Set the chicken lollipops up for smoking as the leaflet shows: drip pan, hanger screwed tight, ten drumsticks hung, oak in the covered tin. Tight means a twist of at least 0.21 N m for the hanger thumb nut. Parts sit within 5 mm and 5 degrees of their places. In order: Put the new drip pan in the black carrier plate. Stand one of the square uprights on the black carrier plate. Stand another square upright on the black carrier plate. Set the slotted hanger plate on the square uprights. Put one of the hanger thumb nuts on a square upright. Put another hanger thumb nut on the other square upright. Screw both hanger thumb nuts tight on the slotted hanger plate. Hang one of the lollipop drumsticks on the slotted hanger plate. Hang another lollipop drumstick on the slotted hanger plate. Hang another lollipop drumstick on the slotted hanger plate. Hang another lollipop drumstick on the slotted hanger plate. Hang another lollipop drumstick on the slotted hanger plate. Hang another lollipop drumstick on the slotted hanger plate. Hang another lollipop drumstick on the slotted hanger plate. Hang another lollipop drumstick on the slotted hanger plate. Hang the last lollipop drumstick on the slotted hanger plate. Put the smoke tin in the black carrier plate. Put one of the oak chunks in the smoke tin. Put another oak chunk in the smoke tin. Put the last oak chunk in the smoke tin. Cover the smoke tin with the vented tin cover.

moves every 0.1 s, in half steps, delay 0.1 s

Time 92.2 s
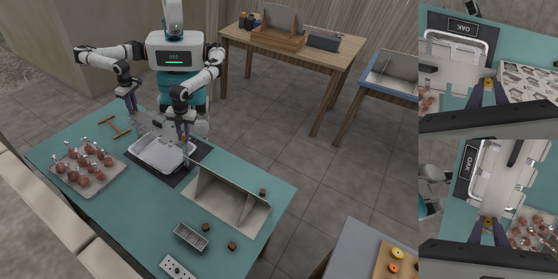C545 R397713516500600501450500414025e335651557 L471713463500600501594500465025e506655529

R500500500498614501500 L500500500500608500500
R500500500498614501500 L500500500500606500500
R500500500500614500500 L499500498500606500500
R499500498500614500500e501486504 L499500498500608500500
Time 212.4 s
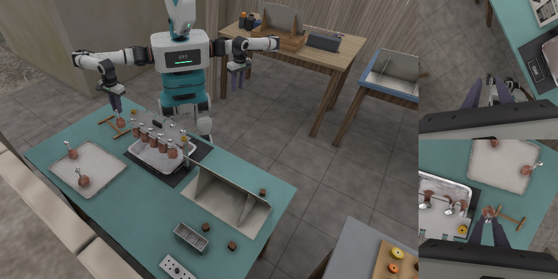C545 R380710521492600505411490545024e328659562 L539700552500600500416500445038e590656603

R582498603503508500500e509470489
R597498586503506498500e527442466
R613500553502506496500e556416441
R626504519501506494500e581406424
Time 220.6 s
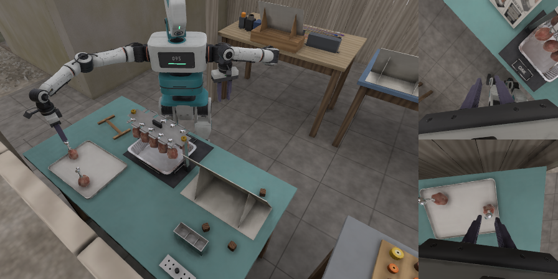C545 R306733485501600500436501576039e333661555 L520700529500600500405500468038e582656565

R500502500
hold
hold
R498500501
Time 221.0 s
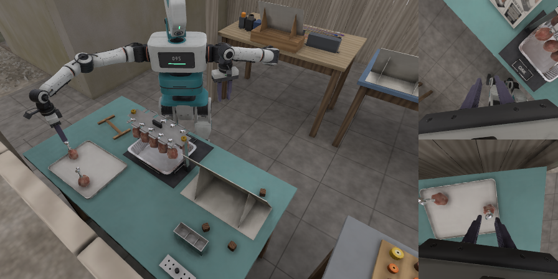C545 R306733485501600500436500577039e333661555 L520700529500600500405500468038e582656565

R498500504
R498500504501502502500
hold
hold
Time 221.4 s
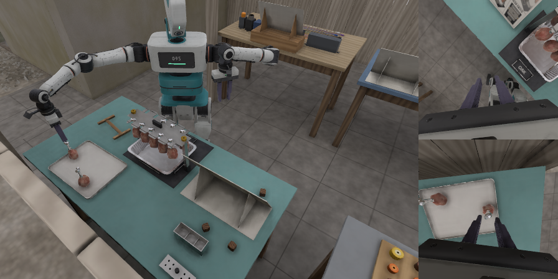C545 R306734486500600500436500577039e333661555 L520700529500600500405500468038e582656565

hold
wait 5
R500522500
R500542500500498500500
R500548500
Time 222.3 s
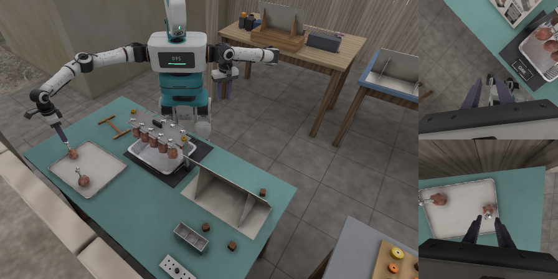C545 R306735486500600500436500577039e333661555 L520700529500600500405500468038e582656565

R500540500
R500522500
R500506500
hold
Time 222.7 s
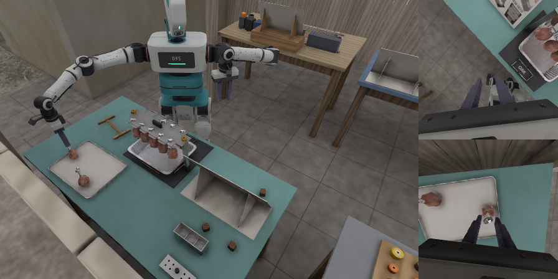C545 R306744486500600500436500576039e333665555 L520700529500600500405500468038e582656565

R500500500
R500500500500500500481
hold
hold
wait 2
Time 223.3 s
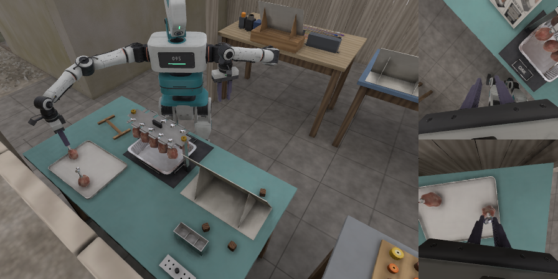C545 R306744486500600500436500576024e333665555 L520700529500600500405500468038e582656565

hold
R500496500
R500478500
R503454500
R510424503
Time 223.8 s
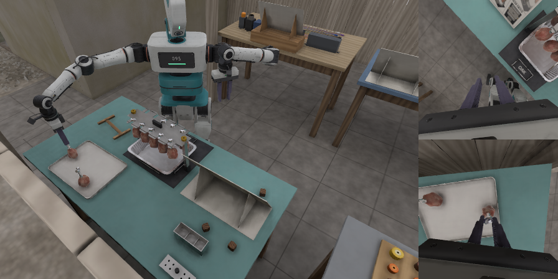C545 R305740486500600500436500576024e333664555 L520700528500600500405500468038e582656565

R520400511500498500500
R542394525499496498500
R560406541500494500500
R578432555502494499500
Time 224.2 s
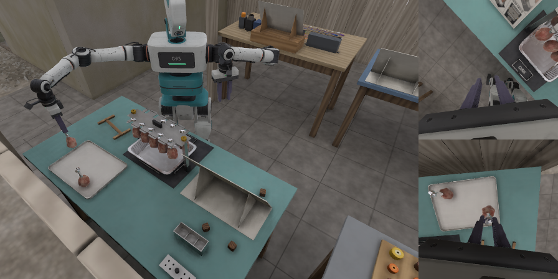C545 R312720490499600499434500575024e330655561 L520700528500600500405500468038e582656565

R592458565502494499500
R598478570502494499500e473500563
R602492575502494496500
R604500576502496496500
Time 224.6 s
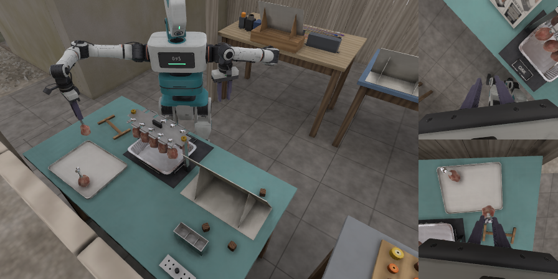C545 R335711506499600499430500572024e321654580 L520700529500600500405500468038e582656565

R603502574503496498500
R603502574503494498500
R603502574503494498500
R603500574503494498500
